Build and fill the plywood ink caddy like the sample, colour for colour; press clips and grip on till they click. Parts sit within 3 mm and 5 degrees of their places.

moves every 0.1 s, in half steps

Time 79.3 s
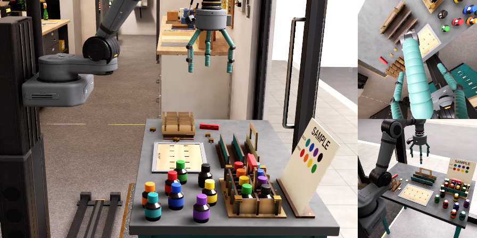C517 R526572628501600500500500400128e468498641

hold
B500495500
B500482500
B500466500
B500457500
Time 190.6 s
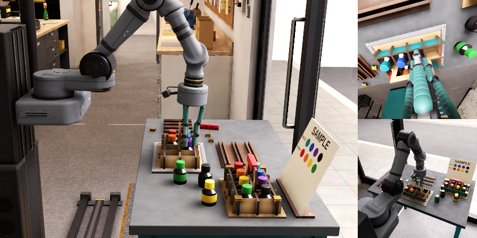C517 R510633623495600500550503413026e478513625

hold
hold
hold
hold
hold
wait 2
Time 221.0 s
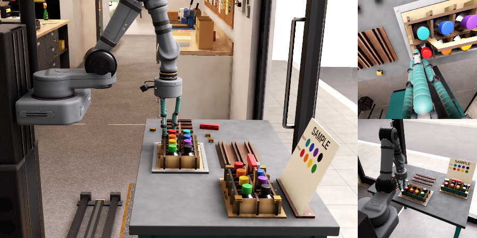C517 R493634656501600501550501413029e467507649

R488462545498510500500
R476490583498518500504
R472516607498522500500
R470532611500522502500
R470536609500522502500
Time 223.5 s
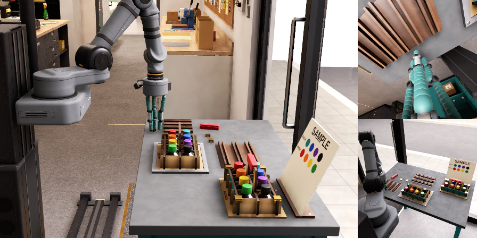C517 R479646701500600500516500401023e464517689

hold
R500476494
R503452480500498500500
R507444446500494500500
R511452412500490502500
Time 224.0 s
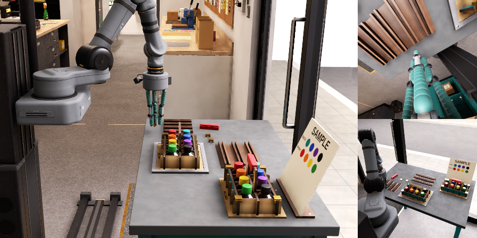C517 R480638696501600500518500402023e460511681

R515460395500490502500
R516464389500488502500
R514466389498488502500
R512466388498488500500
R514470387498488500500
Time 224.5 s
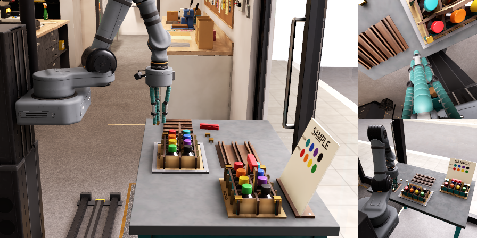C517 R484628667501600501529501404023e456503656

R516476385498488502500
R516482385498488502500
R516488385498488500500
R516490385498488500500
R516492385500488500500
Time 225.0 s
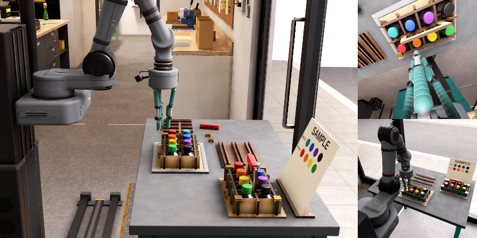C517 R488623636500600501539501408023e454501635

R516496385500488500500
R516500385498488500500
R516512393498490500500
R513526407498490500500
R507538442
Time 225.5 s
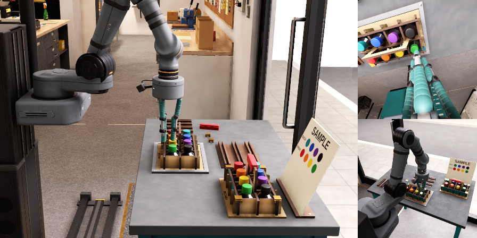C517 R492625607499600501549501413023e459504615

R503544478
R500534498
R500518504
hold
hold
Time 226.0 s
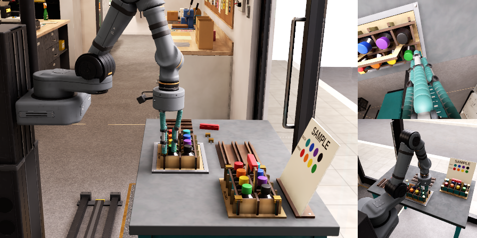C517 R493632604500600500549500413023e465507612

hold
hold
hold
R500504498
R500508496502500498500
R500510496
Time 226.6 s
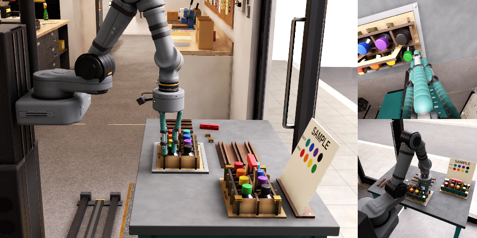C517 R493633603501600501549500413023e466507611

R498510500
R498514502
R500518502
R500520500
R500526500
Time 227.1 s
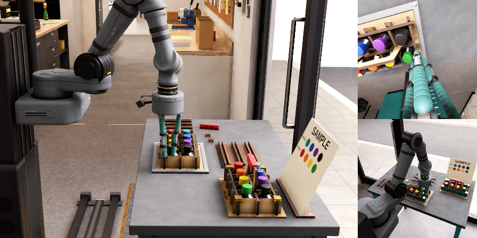C517 R492636603501600501549500413023e468509610

R500526500500500500500
hold
hold
R502512500
R502502500500500500510
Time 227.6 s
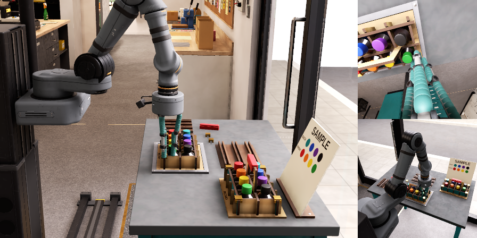C517 R492636603500600501549500413023e468509610

R500502500500500500506
R500500500
hold
hold
hold
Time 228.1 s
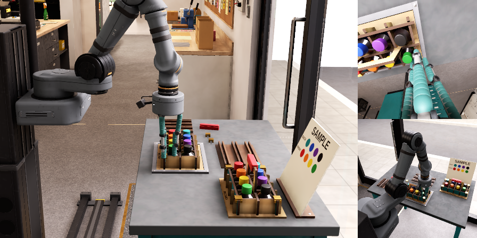C517 R493636603501600501549500413029e468509610

hold
hold
R500476502
R502446504
R511420515
R520408531500502500503
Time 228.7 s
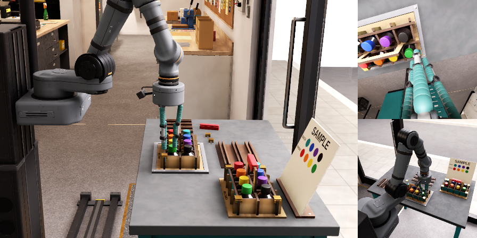C517 R493626604501600501549500413029e460504614

R537422554
R550446573500502502504
R560474587500504502500
R563496593
R563516595500504500500
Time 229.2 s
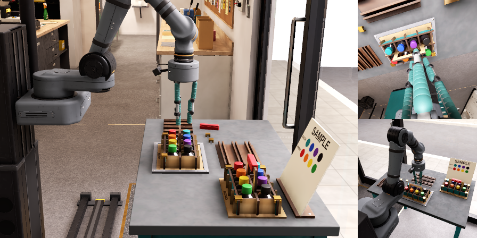C517 R506613624500600500547500412033e460503627

R561530593
R561544589500502498503
R560552585500504498500
R558556585
R558556585500502498500
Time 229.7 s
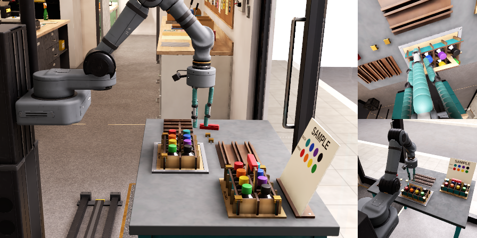C517 R522625648499600500544500410036e478513642

R558558585500502498500
R556556583502504498500
R550550573
R541540558500502496500
R528526540
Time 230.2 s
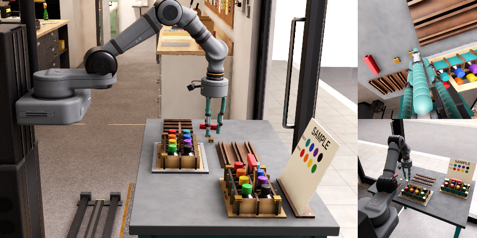C517 R535638668499600500542500409036e491529656

R517514523
R510506509
hold
hold
R500500500
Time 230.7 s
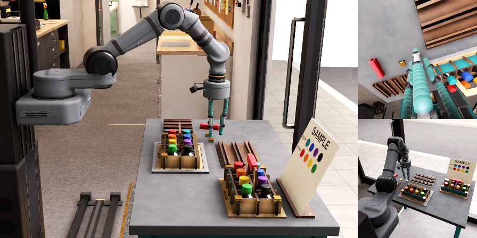C517 R537640671500600500542500409036e492531658

hold
hold
R500516500500502500500
R498530500
R500528500500502500500
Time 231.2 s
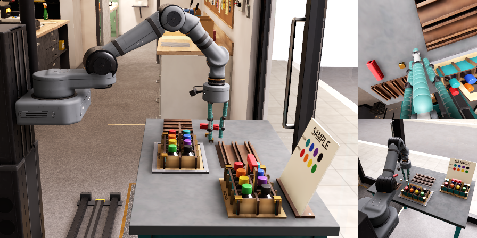C517 R537644671500600500541500409036e493533658

R500516500500502500464
R500506500
R498504500
hold
hold
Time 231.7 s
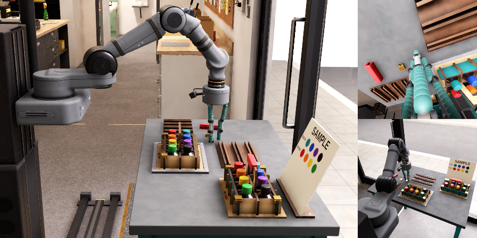C517 R537646671500600500540500408024e494534659

hold
hold
hold
R500476496
R497454486
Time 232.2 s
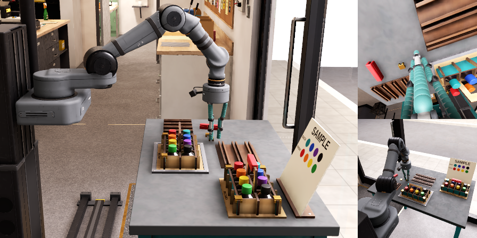C517 R537643671500600500540500408023e493533658

R486446453502498500500
R476454419502496500500
R473464398500496502500
R471470394500494502500
R469474394
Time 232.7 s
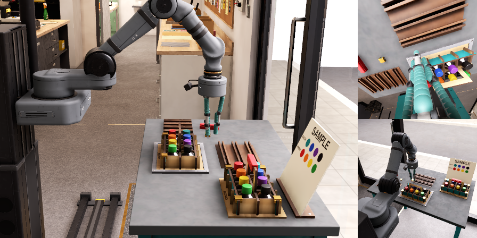C517 R531632648501600501544500410023e486521644

R470474392500496502500
R470474392498496502500
R472474392498494502500
R472474392
R469478394500496502500
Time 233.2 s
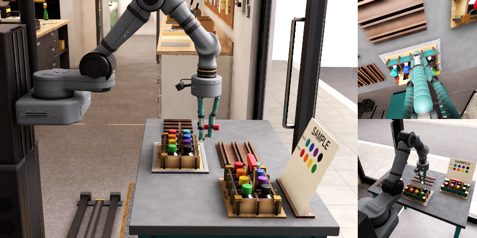C517 R523625619500600500547500412023e479514625

R471494398500496500500
R474512413500496500500
R485530447
R495540480
R500532500
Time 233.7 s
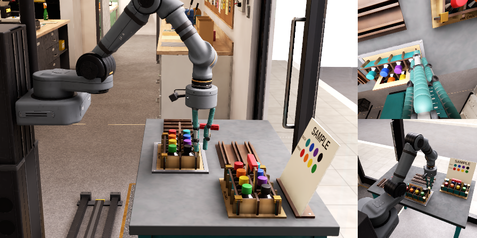C517 R518630603500600501549501413023e478515613

R502516502
hold
R500500500
hold
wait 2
R500500500
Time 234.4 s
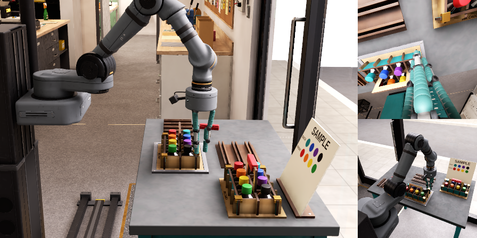C517 R519632603500600500549500413023e479516613

hold
hold
R500504500500502500500
R500510500
R500512500502502500500
R500512500
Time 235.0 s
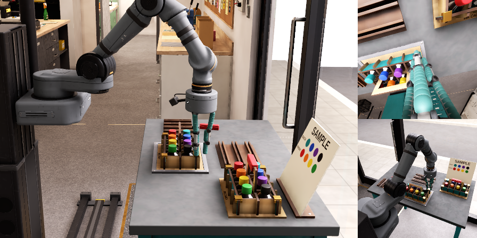C517 R519634603500600501548501412023e480517612

R500514500
R498518500
R500520500
R500526500
R500526500
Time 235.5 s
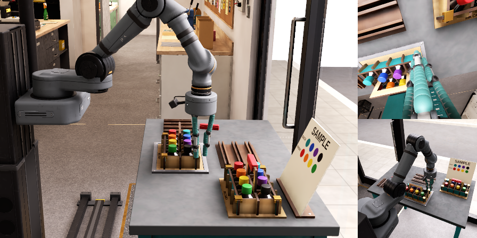C517 R519635603500600501548501412023e481518612

R500526500
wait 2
R500512500
R500504500500500500510
R500502500500500500506
hold
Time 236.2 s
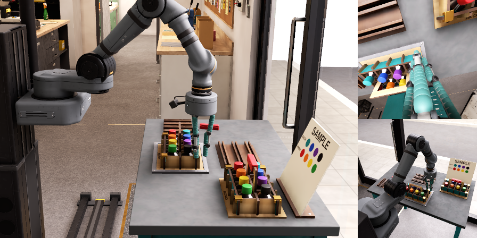C517 R519636603500600501548501412027e481518612

hold
hold
hold
R502472502
R503448512
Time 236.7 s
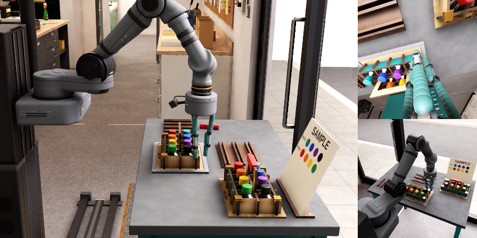C517 R518635603500600501548501412029e480517612

R509450549
R518468587500502500503
R524494609
R524512615498502502505
R522520613
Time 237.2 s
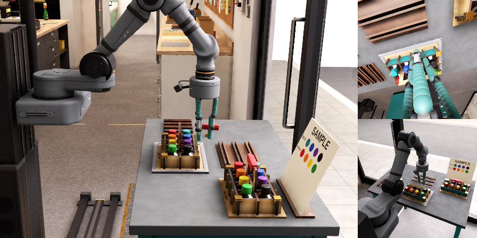C517 R523628625500600500547500412034e479514627

R524522615
R524522615
R524524615500502498500
R524524613
R524524613502502500503
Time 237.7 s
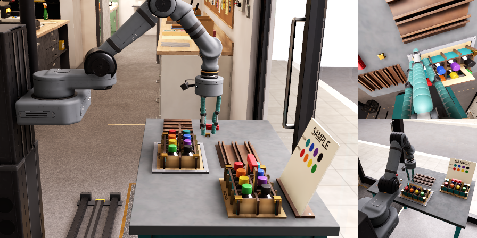C517 R529634656500600500546500411034e486521648

R524524615502502500500
R524526611
R519522597500500498500
R516516575
R511510549
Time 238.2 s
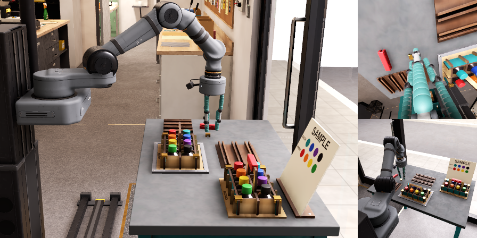C517 R534640684499600500545500411037e490532666

R507506524
R503502510
hold
hold
hold
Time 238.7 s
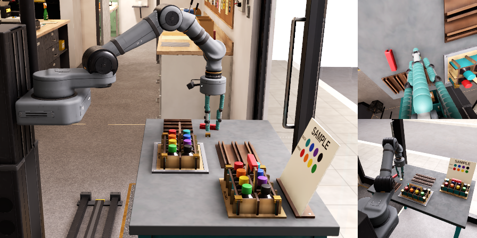C517 R535640687500600500545500411037e491534668

R500500498500502500500
hold
hold
hold
R500516500500502500500
R498530498500504500500
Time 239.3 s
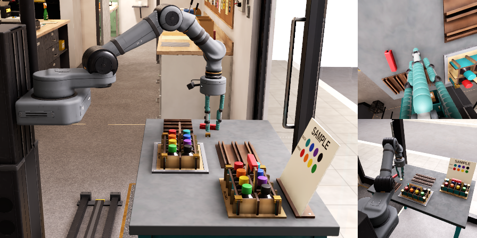C517 R535641687500600500544500410037e491534668

R498528498
R500516500500502500463
R500506500
R500504500
hold
